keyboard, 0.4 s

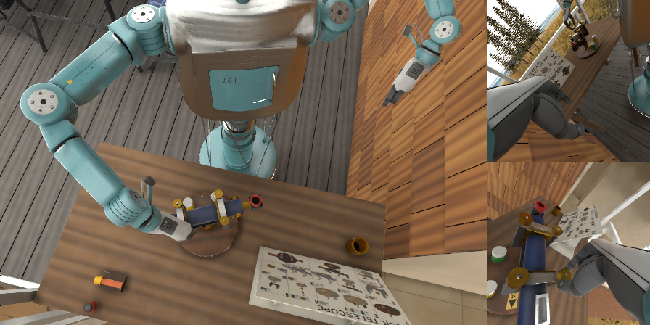R -155 889 114, -1 100 0, 91 1 -41, 11, tips 14 28 124, 15 64 125, 6 44 69. L 481 817 525, 0 100 0, 56 0 83, 33, tips 15 -14 124, 15 -80 125, 6 -44 74. Base. Camera 1122, 2 94 34, 100 -2 0

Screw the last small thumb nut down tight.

R> a1 w1 e26 x11 middle 0 0 -3
